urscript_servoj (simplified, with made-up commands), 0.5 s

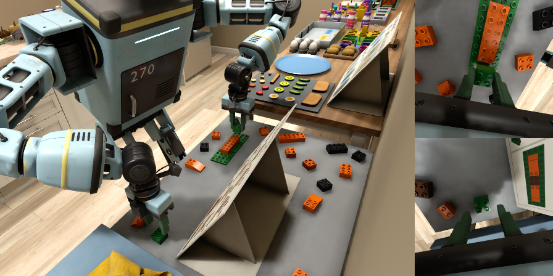R joints 105 62 -109 116 -106 68 -38, 412 -305 63, 1 1 -100, 99 11 1, 48. L joints 115 42 -127 134 64 -64 18, 307 182 61, -1 -1 -100, -98 -18 2, 31. Torso joints 433. Base. Camera 847 -529 652, -57 58 -58, 74 66 -8
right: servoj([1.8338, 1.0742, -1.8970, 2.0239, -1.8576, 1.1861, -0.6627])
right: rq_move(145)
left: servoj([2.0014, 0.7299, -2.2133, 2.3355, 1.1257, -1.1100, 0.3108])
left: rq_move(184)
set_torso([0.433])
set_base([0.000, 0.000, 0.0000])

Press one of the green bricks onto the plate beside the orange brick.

right: servoj([1.8326, 1.0727, -1.8978, 2.0228, -1.8579, 1.1858, -0.6624])
left: servoj([1.9740, 0.7332, -2.2139, 2.3213, 1.1001, -1.1082, 0.3066])
left: rq_move(255)
set_base([0.000, 0.000, 0.0001])
